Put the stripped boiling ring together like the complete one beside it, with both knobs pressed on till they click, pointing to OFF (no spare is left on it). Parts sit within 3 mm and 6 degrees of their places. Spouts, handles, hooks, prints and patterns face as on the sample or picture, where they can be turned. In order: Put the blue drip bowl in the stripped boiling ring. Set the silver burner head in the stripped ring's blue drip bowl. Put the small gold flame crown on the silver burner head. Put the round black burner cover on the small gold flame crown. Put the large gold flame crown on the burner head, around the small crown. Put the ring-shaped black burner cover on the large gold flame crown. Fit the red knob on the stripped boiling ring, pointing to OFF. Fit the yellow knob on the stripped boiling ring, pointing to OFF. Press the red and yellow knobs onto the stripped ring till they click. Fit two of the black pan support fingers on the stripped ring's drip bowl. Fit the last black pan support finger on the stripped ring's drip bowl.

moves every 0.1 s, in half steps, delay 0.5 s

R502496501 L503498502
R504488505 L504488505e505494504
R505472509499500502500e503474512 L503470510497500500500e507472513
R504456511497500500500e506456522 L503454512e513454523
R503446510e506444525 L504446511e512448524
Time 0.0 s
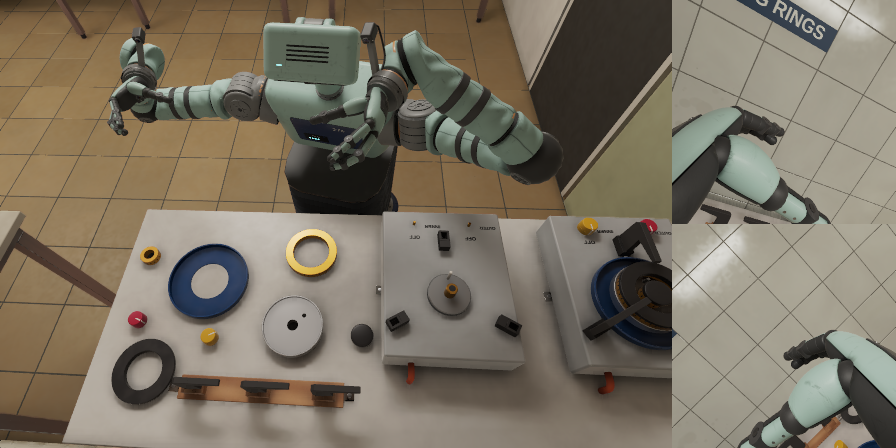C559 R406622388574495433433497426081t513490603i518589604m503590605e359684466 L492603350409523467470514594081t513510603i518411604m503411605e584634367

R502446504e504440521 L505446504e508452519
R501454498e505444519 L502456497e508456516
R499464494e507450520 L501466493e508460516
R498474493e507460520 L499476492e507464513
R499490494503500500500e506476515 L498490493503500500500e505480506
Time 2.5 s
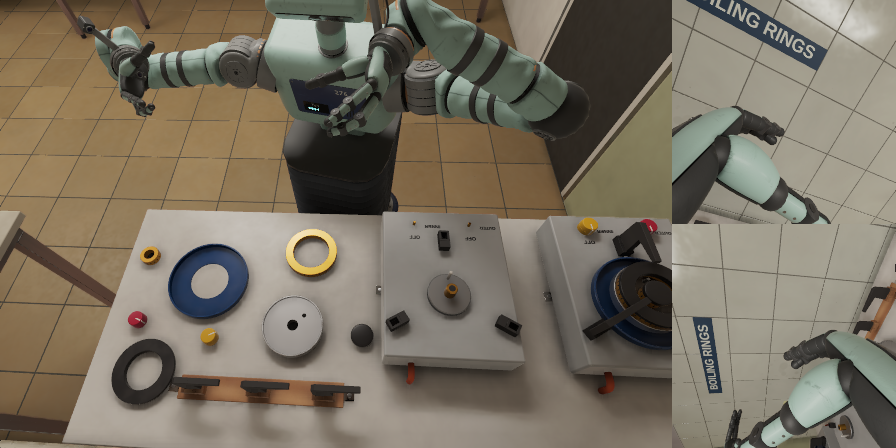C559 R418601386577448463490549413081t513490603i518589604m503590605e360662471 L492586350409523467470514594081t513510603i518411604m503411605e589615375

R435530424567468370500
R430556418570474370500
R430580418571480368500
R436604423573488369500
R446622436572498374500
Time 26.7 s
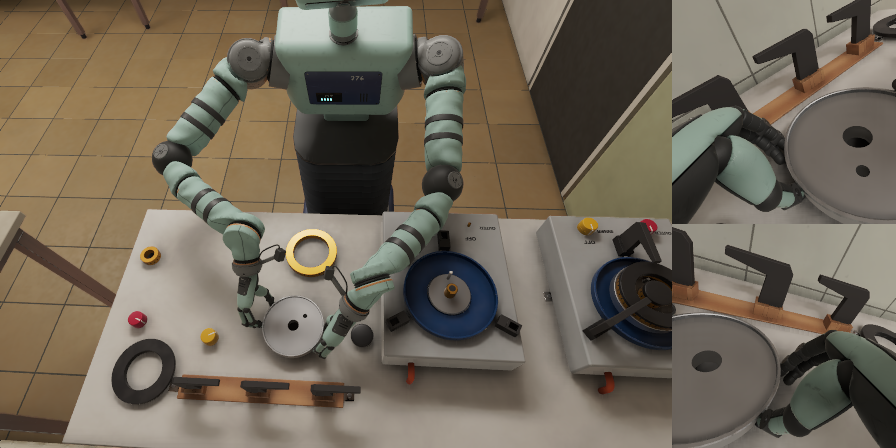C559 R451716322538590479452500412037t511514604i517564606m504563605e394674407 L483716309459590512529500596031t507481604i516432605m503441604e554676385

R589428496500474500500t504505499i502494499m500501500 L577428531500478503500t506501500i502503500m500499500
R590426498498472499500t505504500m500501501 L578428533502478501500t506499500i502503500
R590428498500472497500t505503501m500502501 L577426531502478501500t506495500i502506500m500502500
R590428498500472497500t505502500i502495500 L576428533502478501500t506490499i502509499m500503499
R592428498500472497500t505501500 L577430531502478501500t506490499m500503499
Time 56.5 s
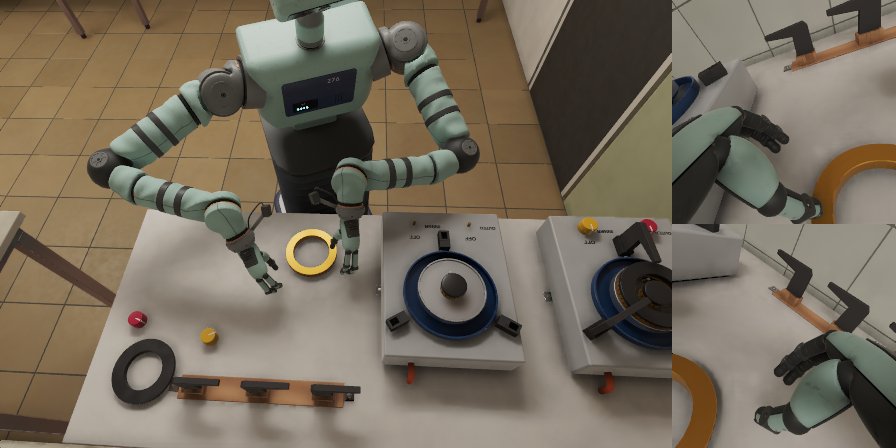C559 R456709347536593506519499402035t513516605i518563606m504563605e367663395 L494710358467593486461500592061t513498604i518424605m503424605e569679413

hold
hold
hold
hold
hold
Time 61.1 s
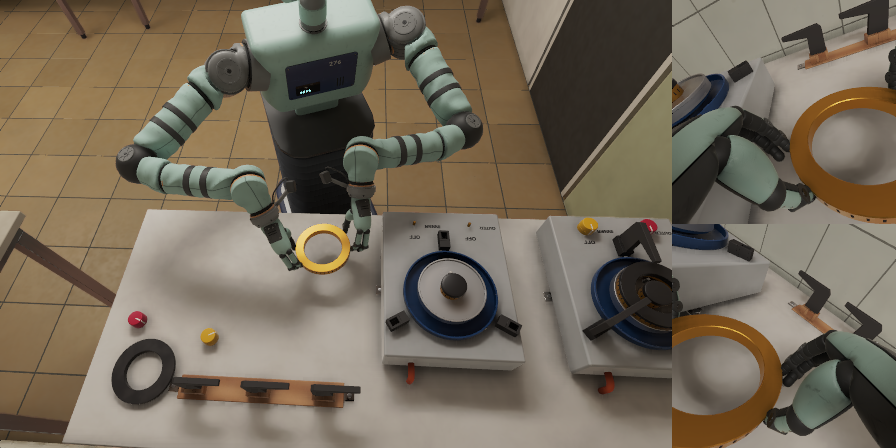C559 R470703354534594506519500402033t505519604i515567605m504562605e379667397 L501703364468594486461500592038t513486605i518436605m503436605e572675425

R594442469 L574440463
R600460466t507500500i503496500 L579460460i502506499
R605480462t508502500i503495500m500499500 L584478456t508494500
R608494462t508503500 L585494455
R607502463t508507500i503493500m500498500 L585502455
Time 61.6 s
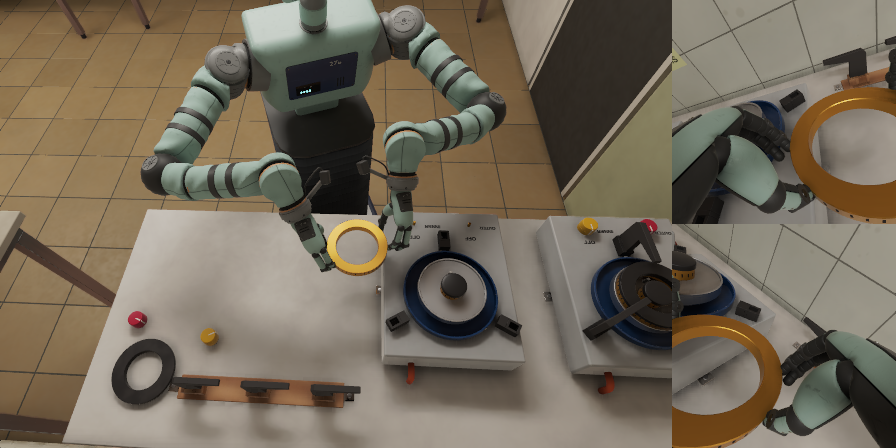C559 R492681343534594507519500402035t505518604i515568605m504563605e400660384 L523682353468594486461500592037t513486604i518436606m503436605e583663427

R607506463t508508499i502491499m500498499 L584506456
R602506465 L580506458t507494499
R586504473t507505500i502493500 L565502465t507494499i502507499
R567502481t507503501i502494500m500501501 L546500473i501507499
R539498495t507501501i503495500 L519496485t507494499i501508499
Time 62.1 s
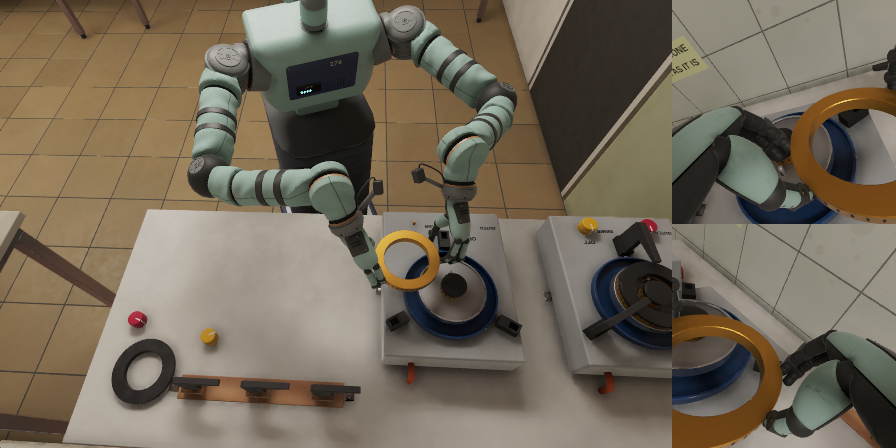C559 R517676331534594507519501402035t505517603i515567605m504562605e428656378 L548676341468594487461499592037t513486605i518436605m503436605e588659431

hold
Rt507500501i503496500m500501500 Lt507493499
hold
R507498510t507499501i502497500m500501500 L487498500
R507512513498498499500 L488514503498500503500i501509499
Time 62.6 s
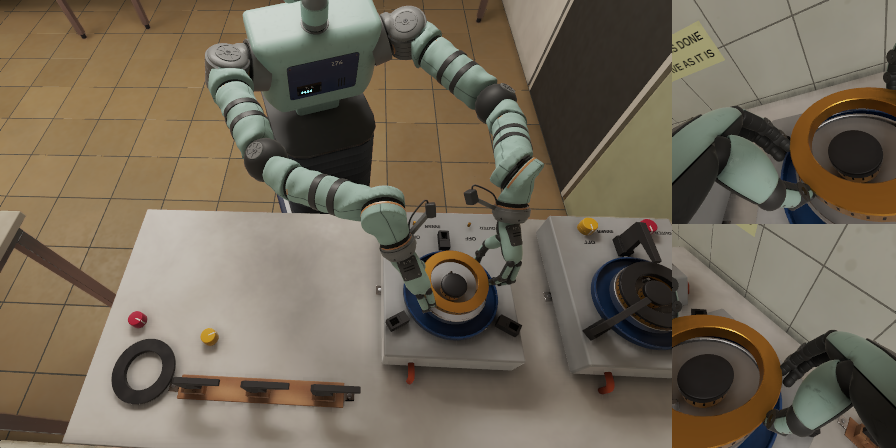C559 R538679321534594507519501402034t505518604i515567605m503561605e457651384 L570679331467594487461499592037t513485605i518436605m503436605e587658430

R506526515 L488528506
R507526513 L486528505498502503500
R506522512 L486522502
R504518511 L486516502t507492499
R505512509 L486512502
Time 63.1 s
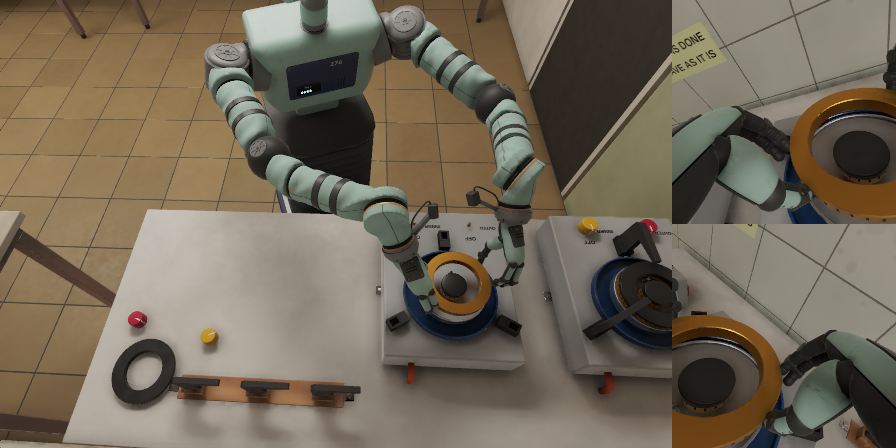C559 R539679321534594506519500402035t505517604i515567605m503563605e459650385 L570680331468594486461500592037t513485605i518436605m503436605e587658430

Rm500501500 Li502509498
Rt508499501 L486500499
Li502510498
Rt508500500i502496500
R505498509t508501500m500499500 Lt507496499i501507499m500497500
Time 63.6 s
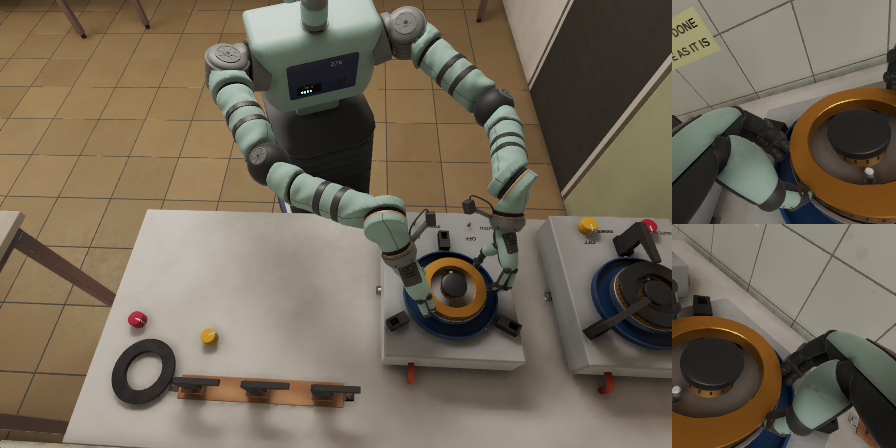C559 R539686321534594506519499402036t505517604i515567605m503563605e458655385 L570687331467593485461501592036t512485605i518436606m503436605e588663432

R499498507500494500500t507500501i502497500m500500499 L492500501499506502500i501506499
R495498504500490500500t507497501i502498500m500502500 L499498502499510502500t507497499
R490496503500492497500t506495501i501499500m500503500 L503498502499508502500i501505499
R486496502500494497500i501499500 L508496506498506499500t504498500i501503500
R480492500t504496500i502500500m500502500 L514492508498504499500
R475488496500498500500 L518486509t499501501i499495501
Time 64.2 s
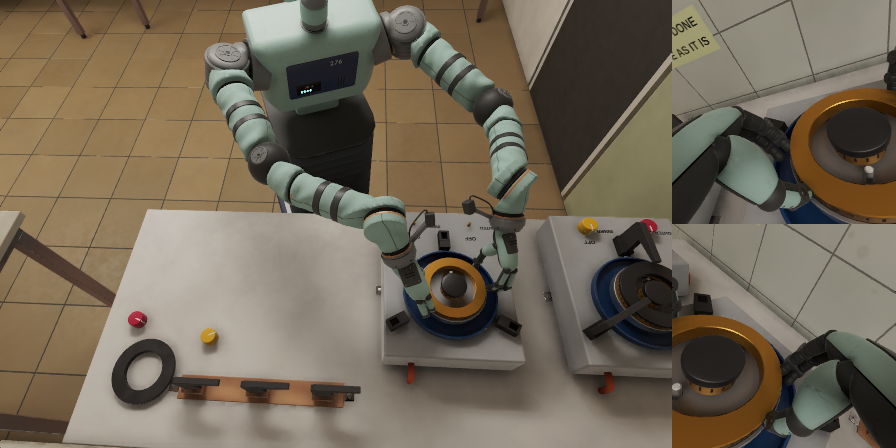C559 R539687321534594506519499402036t506517604i515567605m503564605e458655385 L570688332467593485460500592037t513485604i518436605m503436605e588664432

R477470497t500499500i501500500 L515470509t495503501i499494501
R478456498500498500500 L504454508500498500500t494504500
R453466492499492502500 L468458506501490498500i499497500
R427484484498486506500 L432470503502482494500t498502500
R407494476498482506500e438502485 L406476503503476492500
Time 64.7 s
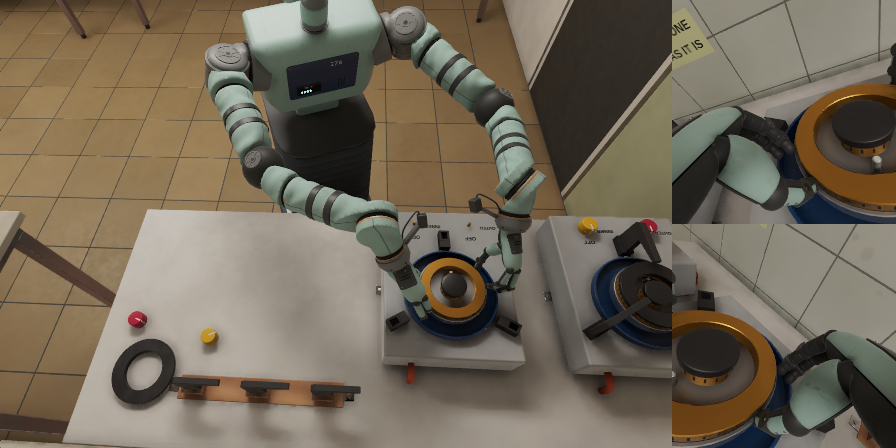C559 R536687321534594508525499403041t513513605i517567606m503566605e454656383 L572688332465593487467500594034t519484604i519440605m503434605e589664433

R398496475498478506500 L396478503505474494500
R398496475498478509500 L394486504505474494500
R403496475498480509500 L394494504505474494500
R419496480498482506500 L398504505505476494500
R437496487499486504500 L404510504505480494500
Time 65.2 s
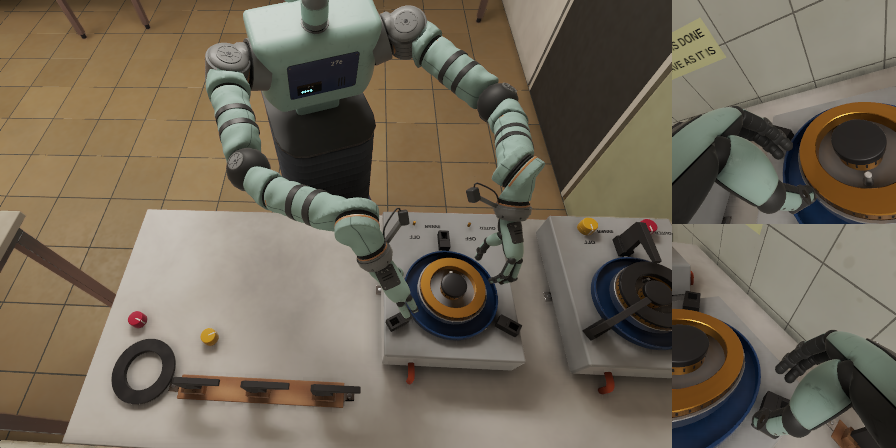C559 R525681318531595509531499405042t513512605i518567606m503567605e446655381 L568680333468594485460500592041t513488604i518434606m503434605e589660432

R466496494 L421510504504484495500
R489496501499498502500 L444508504502488497500
R500496503499500502500 L474504505
R502496504
hold
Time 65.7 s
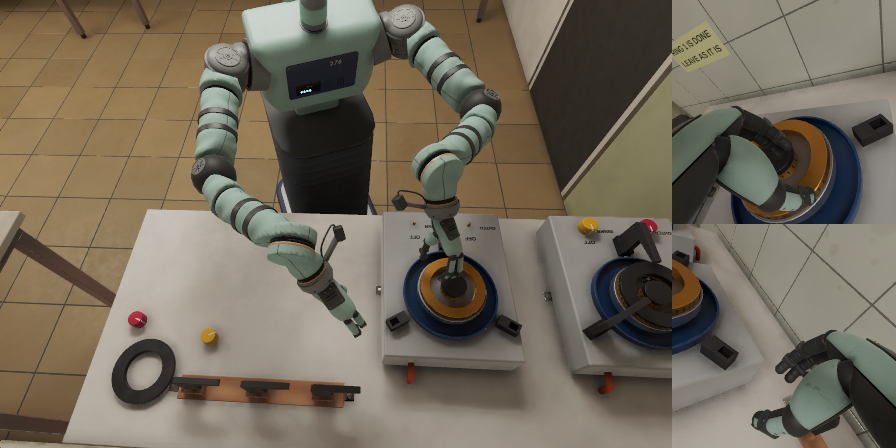C559 R499681310523597512549499413042t513512605i518567606m503567605e429656378 L540678334478596483439500579042t513488605i518433606m503434605e575656421

L500496503
hold
hold
hold
R501496506
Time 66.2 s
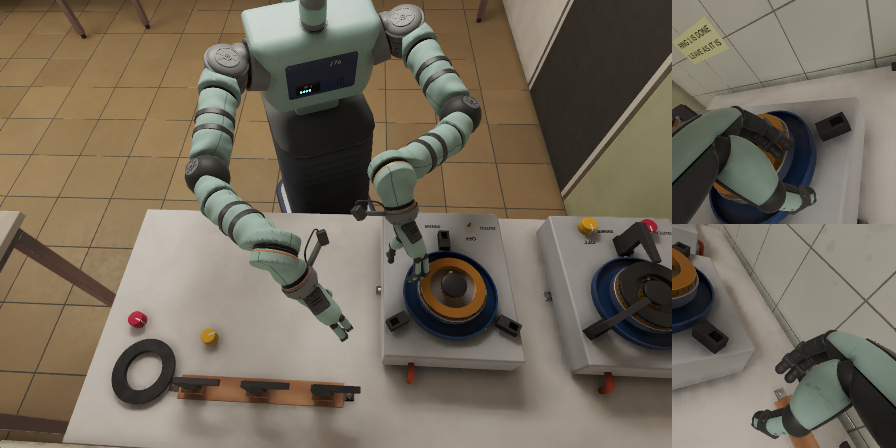C559 R494680309521597512551500414042t513512605i518567606m503567605e426656378 L527681334483597483432500573042t513488605i518433606m503434605e564655417

hold
hold
hold
B501497498
B503489493
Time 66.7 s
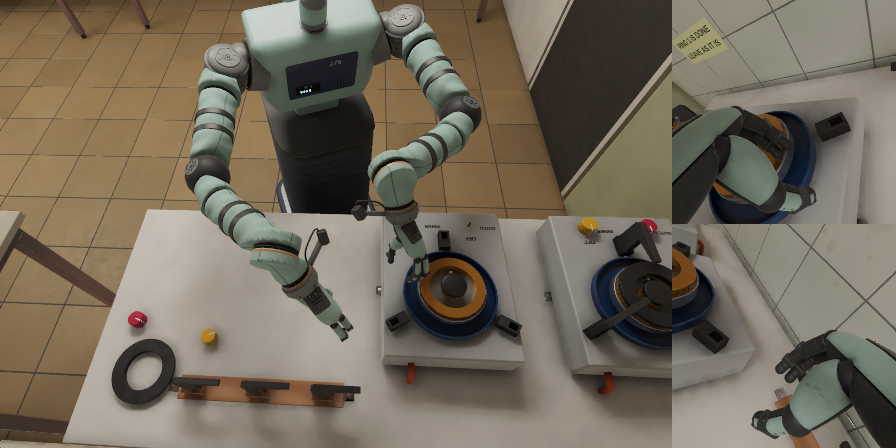C559 R495680309521597512551500414042t513512605i518567606m503567605e426656378 L527681334482597483432500573042t513488605i518433606m503434605e564655417

B506478485
B509467477
B511457470
B513449464
B515444460
B516440458
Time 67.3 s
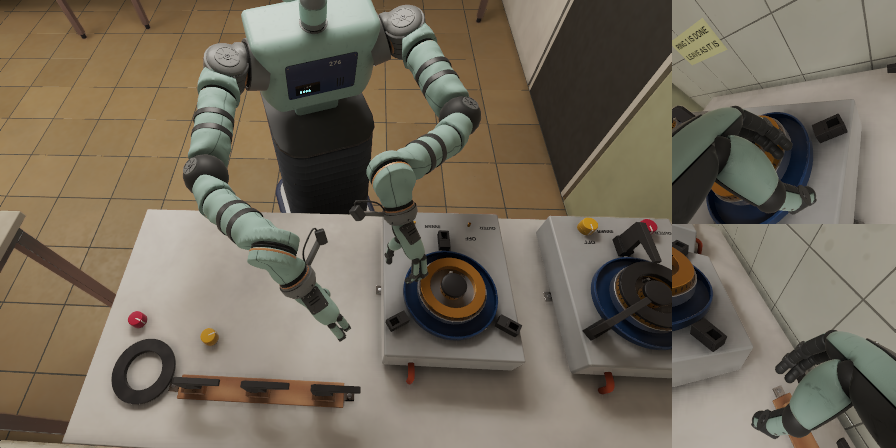C559 R493680309521597512551500414042t513512605i518567606m503567605e423656378 L526681333482597483432500574042t513488605i518433606m503434605e562655415

B516438457
B515440457
B514444460
B513449464
B511456469
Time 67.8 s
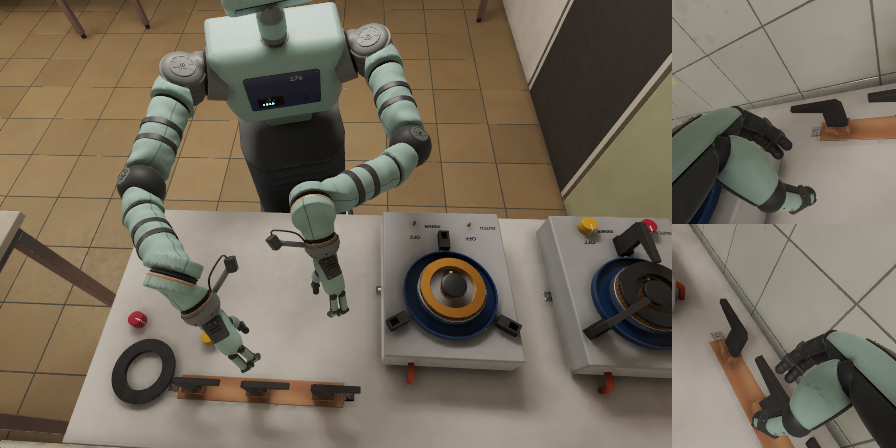C559 R447681295522597509540500408042t513512605i518567606m503567605e388656372 L482681315480597486442500582042t513488605i518433606m503434605e529655392

B509466476
B507477484
B504488492
hold
hold
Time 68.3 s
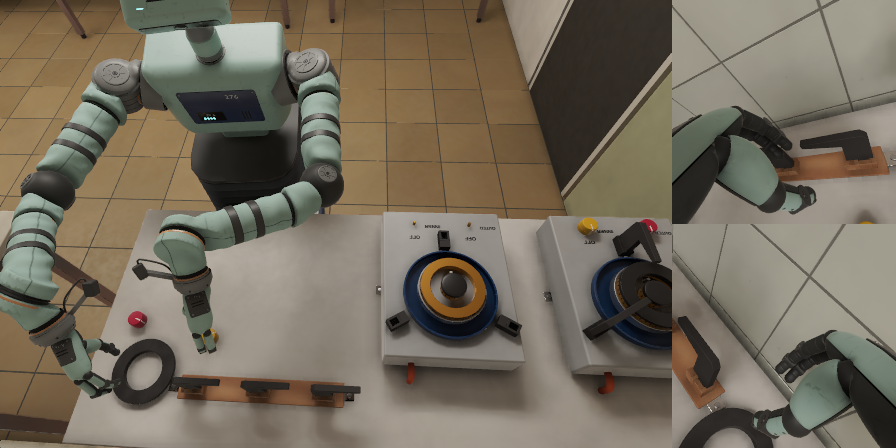C559 R386681286524597506525500403042t513512605i518567606m503567605e340656371 L424681300479597489455500590042t513488605i518433606m503434605e484655369

hold
hold
hold
hold
R502496504
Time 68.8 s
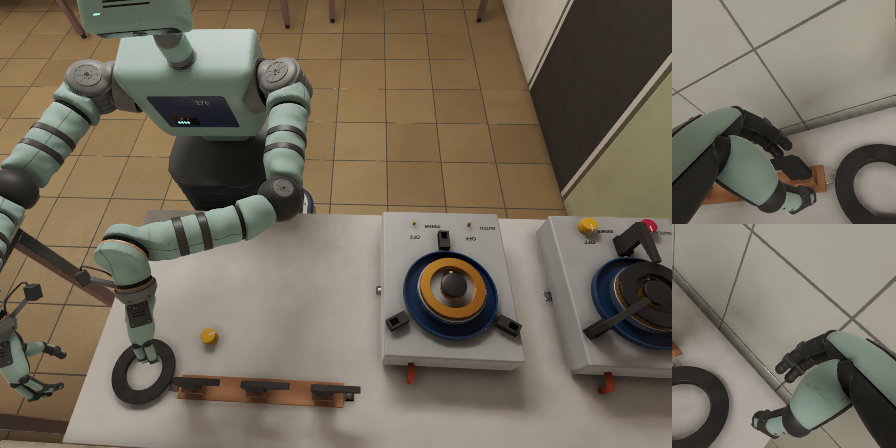C559 R365681285524597505520500402042t513512605i518567606m503567605e324656373 L404681297478597490460500592042t513488605i518433606m503434605e468655363

hold
hold
R502500504t500501500i500499500 L502500504t500499500i500501500m500501500
R499518504 L500518503t500496500i500502500
R499540504t500512499i499492499m500496500 L500542503t501484498i500510499m500505499
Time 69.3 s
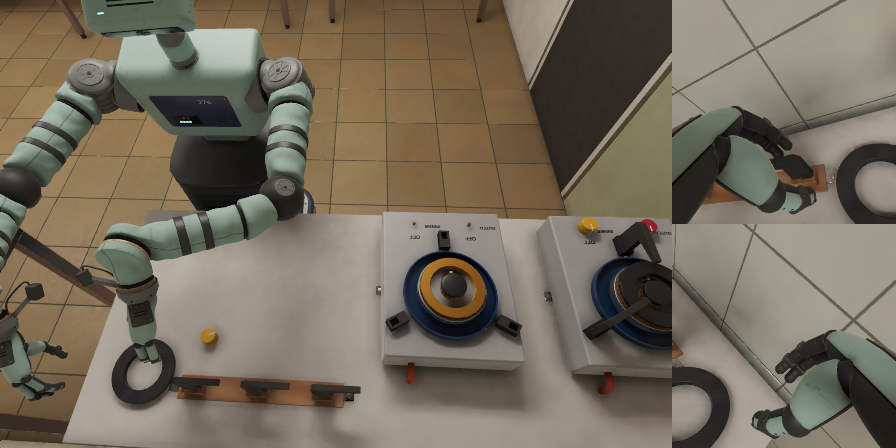C559 R366681285524597505520500402042t513512605i518567606m503567605e324656373 L404681297478597490460500592042t513488605i518433606m503434605e467655363

R502562504t500502500i500498500m500498500 L501564506t500497500i500502500m500501500
R501578506t500508499i500494499m500497500 L502576507t501486497i500510498m500507499
R499582507t500498500i500501500 L504580505t499506500i500497500m500500501
R499578507t500498500 L501580506
R501566506 L501566506t499508501i500495501m500498500
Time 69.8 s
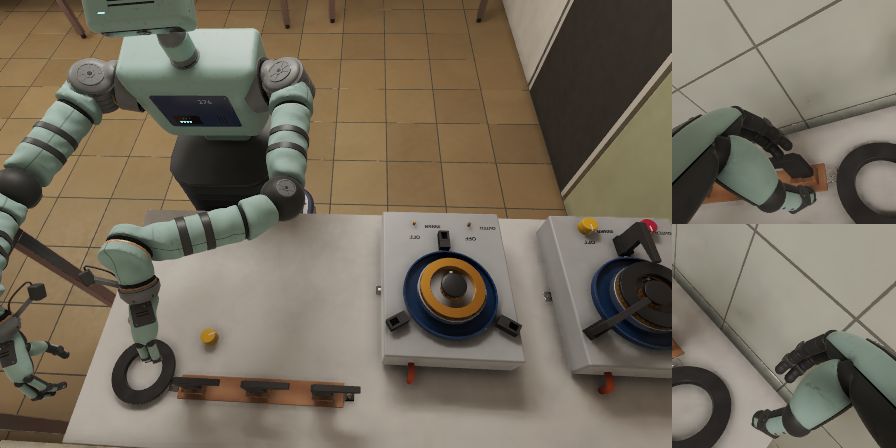C559 R366682285524597505520500402042t513512605i518566606m503567605e324657373 L404683297478597490460500592041t513487605i518434606m503434605e467656363

R501548506500502500500 L501548506
R501524506 L502524504
hold
hold
hold
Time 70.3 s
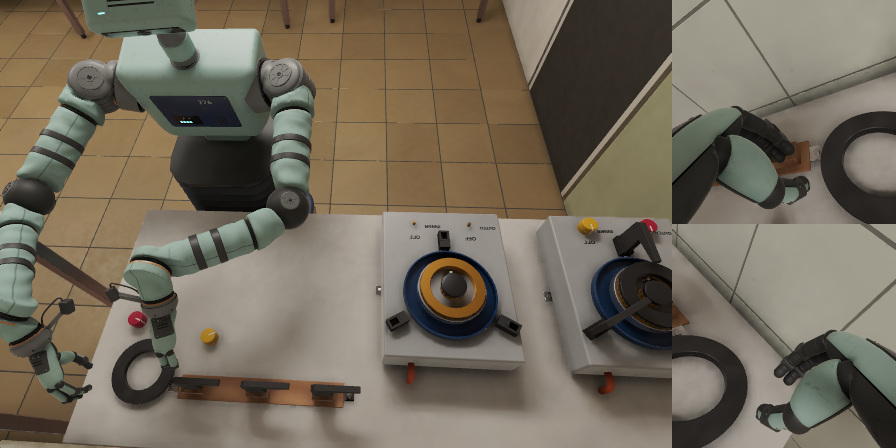C559 R366703286524597505520500402032t513517604i518562605m503563605e324669375 L404704298478597490460500592030t513481604i518439605m503438606e468668365

R502512501 L502514501500502500500
R502528501 L502530501
R503532502 L500534503
R503528502 L498528503e489506501
R508516506 L493516499500500500500
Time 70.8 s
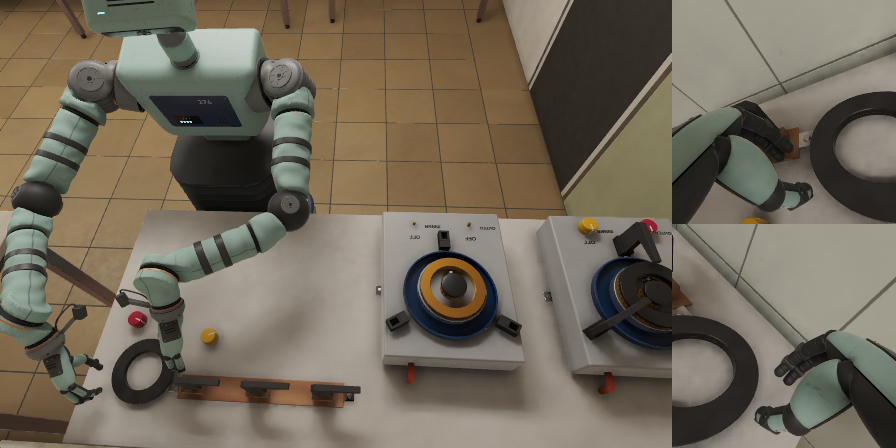C559 R366711286524597505519500402034t513516604i518563605m503563605e324672376 L404711298478597490460500592035t512484604i518437605m503437605e468671366

R514504508 L488504499
R515498509 L486500499m500499501
R517498508 L484500498
R518498506 L485500496
R519498507500498500500 L483500499
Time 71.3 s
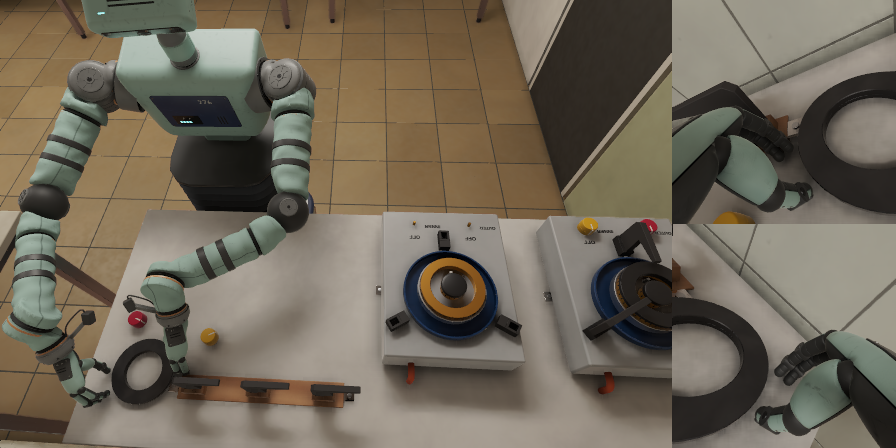C559 R366719286524597505519500402034t513516604i518563605m503563605e326675377 L404719298478597490461500592035t512484604i518437605m503437605e467674367

R519498507t504499501 L484500501t505500501m500497502
Rt506499501 L486500502t508500501
Rt506501500i503499500 Lt509500501
Rt505506500i503496500m500498500 Lt511500501i503503500m500497501
Rt505511498i503493499m500497499 Lt512501501m500496501
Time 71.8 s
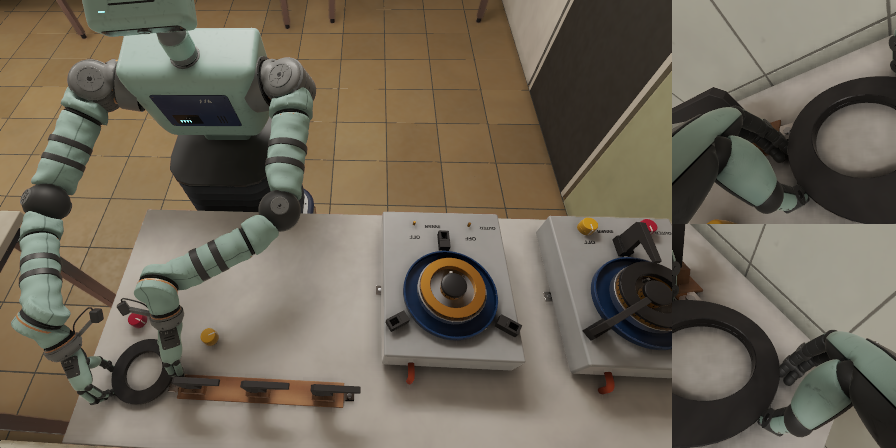C559 R369719287523597504519500402035t509516604i516565605m503563605e327676377 L401719297479597490461501592035t508484604i516436605m503438605e463673367

R515496504t506515498i503489499m500495499 L489498501t513501501i504503500
R515494504t506512498i503489499m500497499 L489496501t513500500i504504499
R516490505t506508499i503491499m500499500 L489494501t513500500m500496501
R517486508t507503500i503492500m500501501 L488490503t513499500i504503500
R517482508t507501501i503493500m500502501 L489484504t513498500i504503500
R517478508t507499501i503494500 L489478504t509498500i503501500m500499500
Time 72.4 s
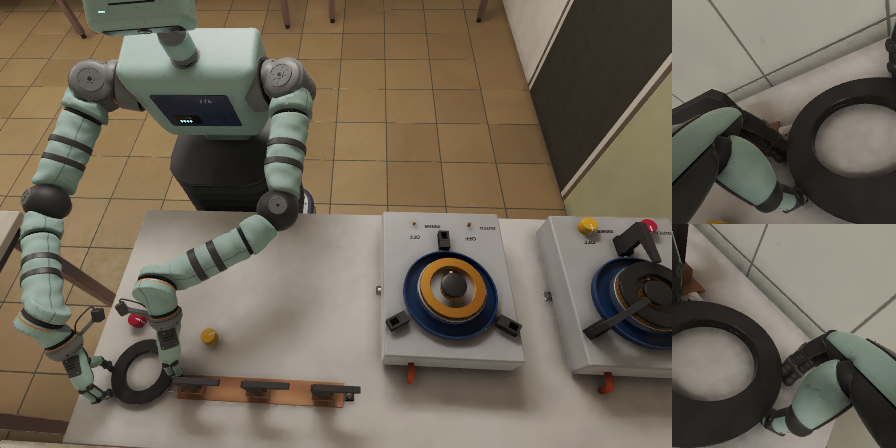C559 R369719287523597504519500402034t507518604i515567605m503562605e327676377 L401719297479597490460501592035t507484604i515435605m503438605e462673367

R518470509t507499501m500502500 L489468504t504493499i501503500m500504499
R518460509t507498501i503495500 L489458504500502503500t503487498i500506499m500506498
R515440509500500497500m500502500 L489438501500504503500t504484498i501509499m500507499
R513420510500504497500t507498501 L490418500500508503500t505487498i502509499m500504499
R514402511501506498500t507500500 L490402500500512503500t506492499i502508499m500501500
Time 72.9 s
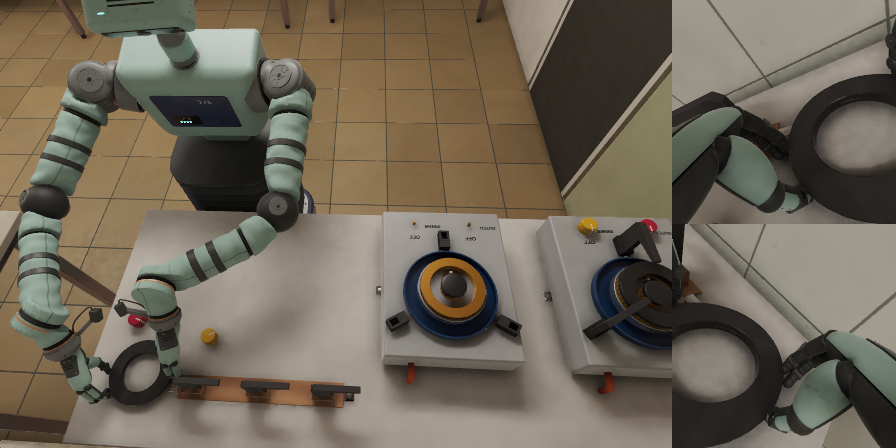C559 R369717287523597504518500402032t505521603i515570605m503560605e326675377 L401718296479597491461500592038t511486604i517437605m503434606e462673367

R516394512501506498500t507503500i503493500m500499500e498446486 L494394501499512502500t506496499i502507499m500499500e499446489
R529394515500508497500t507506500i503492500 L506394502499514502500t506498500i502506499m500498500e510446490
R545402520500510497500t507510499i503489499m500497499 L524402506502514501500t506499501i503505500m500498501
R574430525500510500500 L553430510500514503500t507500501m500498501
R601458530500508500500t507508499i503491500 L579458516500514503500i503505500
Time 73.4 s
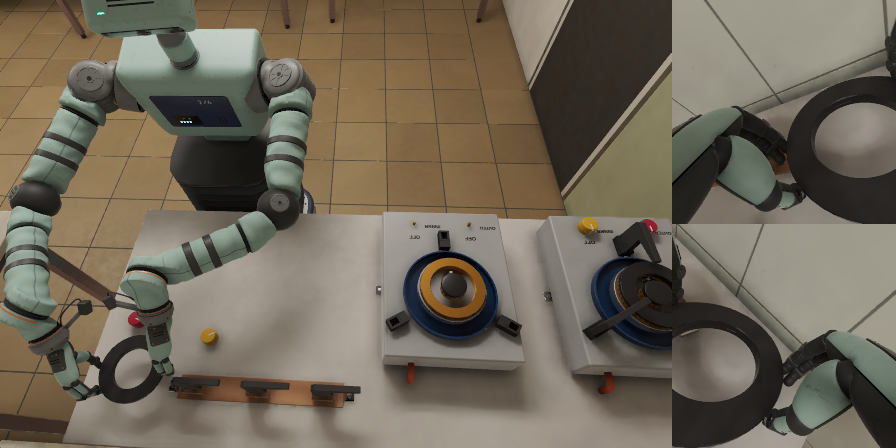C559 R369707287523597504517500401035t506518604i514569605m503562605e323670376 L401708296478597491462500592030t507481604i515435605m503440604e464667365

R615478531500508497500t507504500i503493500m500501501 L592480518502514501500t507500500i503505500m500499500
R617490532500508497500t507502500i503494500 L594490519502514501500i503504500
R614494532501506498500t507501501i503494500m500502501 L593494521500514503500t506500501m500499500
R616494534501506498500t507500501i503495500 L593494521500514503500
R616494534500508497500 L593494521502512501500
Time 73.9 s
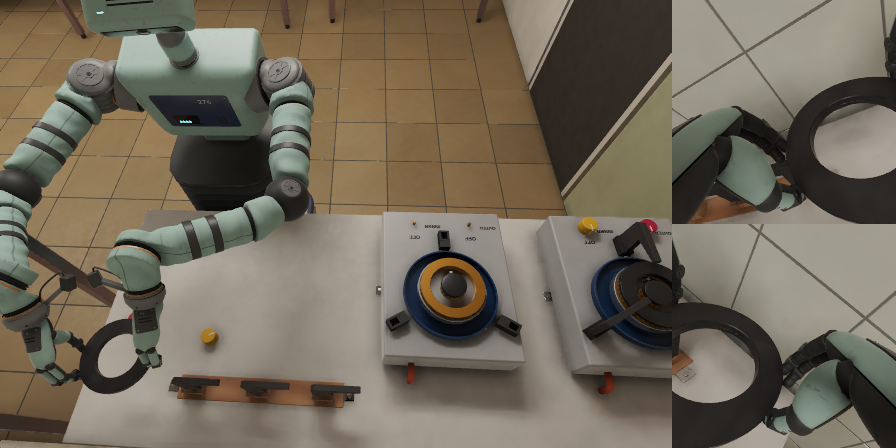C559 R376681291523597501505500400033t506519604i514568605m503560604e324657373 L408681296478597493472500596033t506482604i515434605m503439605e472656363

R616494534500508497500 L593494521502512501500t506500500
R614494532500508497500t508501500 L591496520500512500500
R611496533500508497500i503496500 L587496519500512500500
R596496529498506499500t508500501m500501500 L573494516502512501500
R579496526500504497500t508504501i503495500m501500500 L556494516502510501500t506499501i503505500
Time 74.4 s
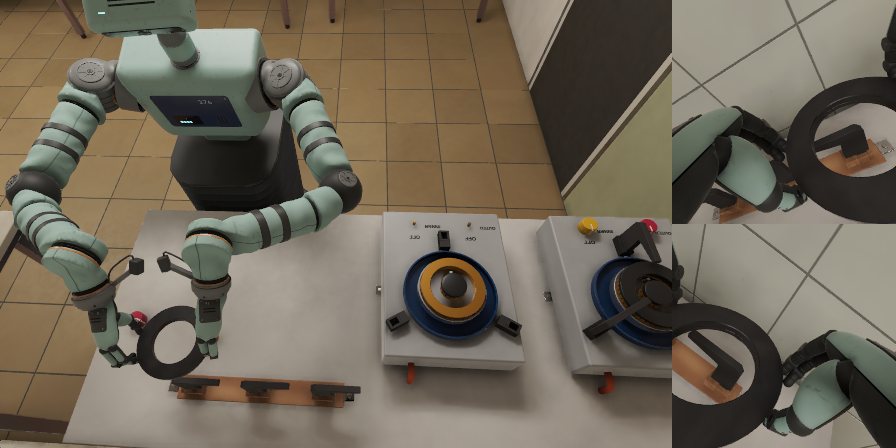C559 R401679297523597500497500400035t505518604i514569605m503562605e339655369 L433679299476597496481500598035t507483604i515434605m503438605e499659370

R548496517500502497500t508508499i503492499m501498499 L524494511t506497500i503506500m500501500
Rt508510499i503491499 L498494506t506496500
R509494507t508507499i503492499 Lt506497500
Rt508505500i503493500m499500500 L485496503499504502500t506499501i503505500
Rt508504500i503494500m500501500 Lm500499500
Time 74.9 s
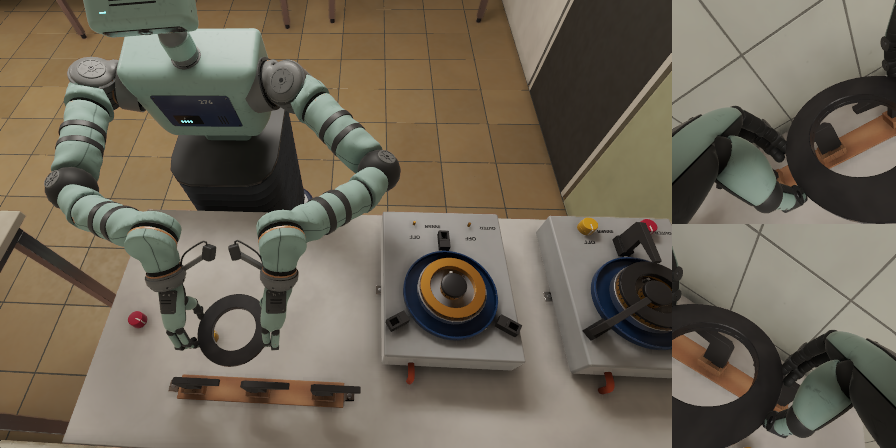C559 R429679303523597497487500401036t505517603i514568605m503562605e362651369 L461679303477597498490500599035t507483604i515434605m503438605e518659383

R511496509t508503500 Lt506500500
Rt508504500i503493500 Li503504500 B500501501
Rt508506500i503492500m500499500 B501507507
Rt508508500i503490500 B503520518
Ri503490499m500498500 L494498505t506498501i503506500m500501500 B505534531
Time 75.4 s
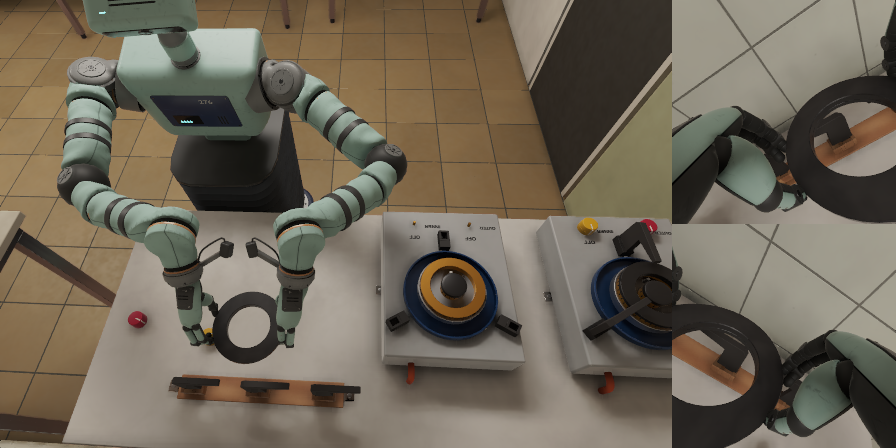C559 R436679305523597496484500401034t505518603i514569605m504561604e367651370 L468679304477597499492500600034t507483604i515434605m503438605e520659385

Rt508508499m500499500 Lt506496500i503507499 B506545542
Rt508506499i503492499 Lt506495500 B506553550
Rt508503500i503493500m500501500 Lt506497500 B506558555
Rt508501500i503494500m500502500 Lt505498500i503505500 B506559555
Rt508501501 Lt505499500 B506555552
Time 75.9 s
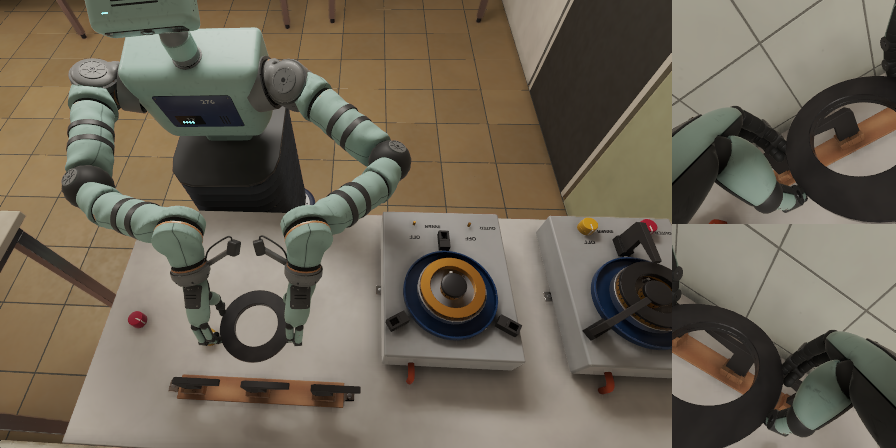C559 R442678305524597497487500401034t505519603i514569605m503561604e373651368 L474678305478597498490500599035t507483604i515434606m503437605e527659388

Rt508504500i503493500 Li503504500m500499500 B506548546
Rt509508500i503490500m500499500 Lt506500501 B505538537
Rt509511499i503489499m500497500 B503526525
B501512511
Rt508508499i503490499m500499500
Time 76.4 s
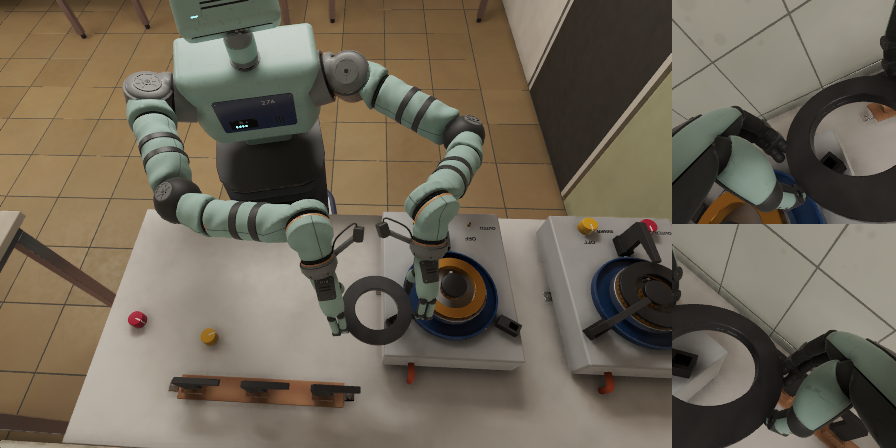C559 R497679310523597501504500400034t505519603i514569605m503561605e422651359 L529680315477597494473500596034t507483604i515434605m503438605e569659408

Rt508505500i503492500m500501500
Rt508502500i503494500m500502500
Rt508501501 Li503504500
Ri503494500
Rt509504500i503493499
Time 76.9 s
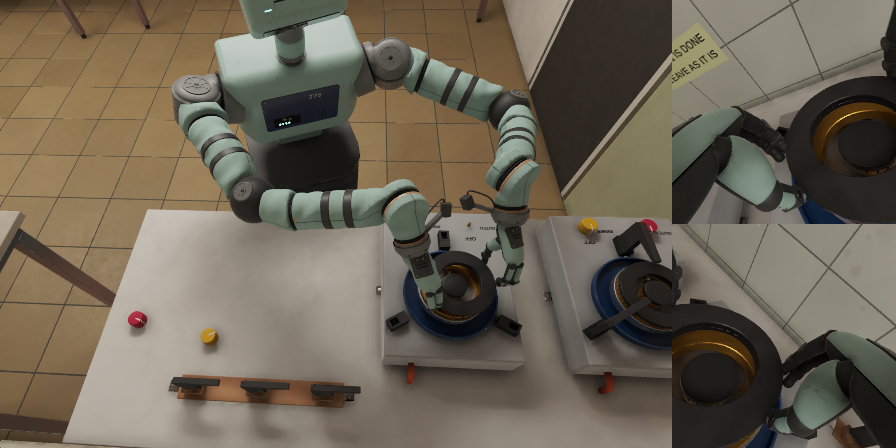C559 R540679321522598504518500402032t505519603i514568605m503560605e452651359 L571680331478597491460500592035t507483604i514434605m503437605e592659425

Rt509506500i503492500
Lt506500500
Ri503492500
hold
R506506512502498497500 L486504502502504501500t505499500
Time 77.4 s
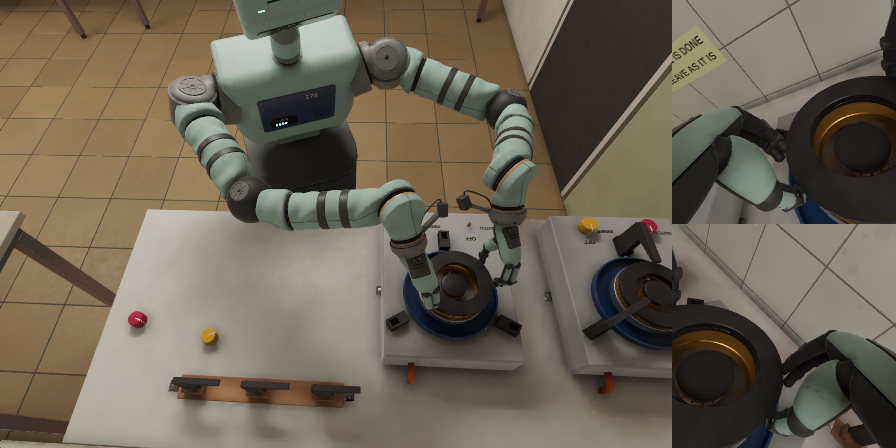C559 R539679321522597504518500402035t504518603i514569605m503561605e452651359 L570679331478597491460500592035t507483604i514434605m503437605e592659425

R503518512505496496500 L482514504504502501500t506497500i503506500m500501500
R503520512 L480518503t506496500
R504516511 L484514501
R507512510 L484510501t506497500
R507510510 L484510501t505498501i503505500
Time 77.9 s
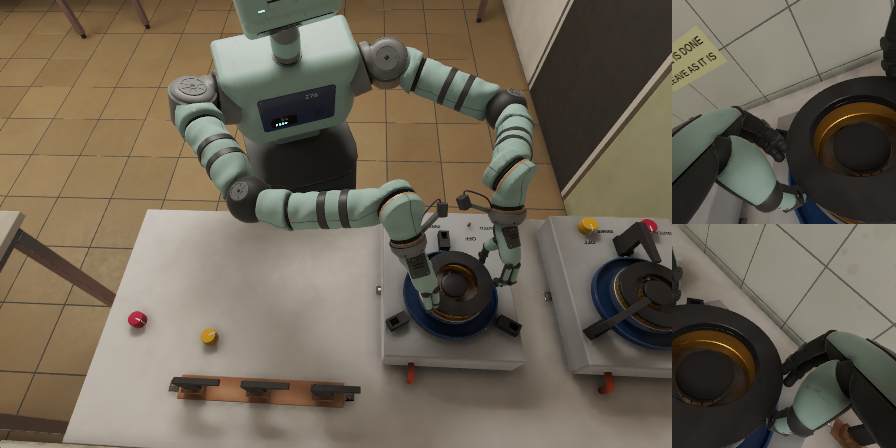C559 R539679321523597504518500402034t504519603i514569605m503561605e452651359 L569679331478597491460500592035t507484604i514434605m503437605e592659425

Lt505499501
L484498501i503504500m500499500
Lt506500500
R505498509
L486496499
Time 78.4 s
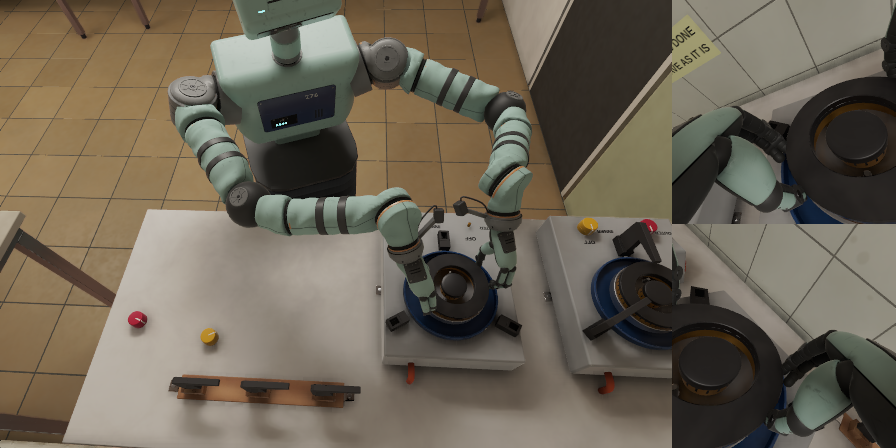C559 R538684321523597506518502402034t505519603i514569605m503561605e451654359 L569684332479597493460498592034t507483604i514434605m503438605e592661425

R501496508501500498500t508503500i502493499 L490496500t506501500i502503500
R495496506t508498501i502495500m500503501 L496496502500502500500t505502501i502501500m500498500
R490496503501500498500t507494501i502498500m500505501 L502496504500500500500t505504501i502500500m500496500
R487496500t507494501i502499501 L506494505i502499500
R481494498i502499500 L512492507t505503500
R475490496t505496500 L518490509t504502500i502499500
